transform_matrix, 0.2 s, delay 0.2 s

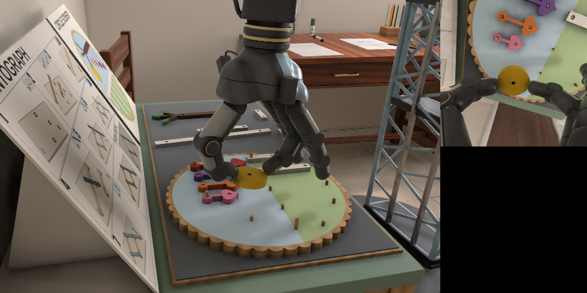R 679 405 850, 7 3 -100, -98 -18 -7, 43, tips 0 -35 158, 30 108 169, 0 31 160, -30 108 169. Camera 882 869 1123, -29 -86 -42, -95 31 2
matrix: 0.180 -0.981 0.068 0.679 -0.983 -0.178 0.034 0.405 -0.021 -0.073 -0.997 0.850; gripper: 0.043; thumb: 0.000 -0.035 0.158; index: 0.030 0.108 0.169; middle: 0.000 0.031 0.160; ring: -0.030 0.108 0.169

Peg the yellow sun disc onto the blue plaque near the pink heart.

matrix: 0.180 -0.984 -0.015 0.677 -0.984 -0.180 -0.004 0.421 0.001 0.015 -1.000 0.816; gripper: 0.028; thumb: 0.000 -0.032 0.158; middle: 0.000 0.026 0.158
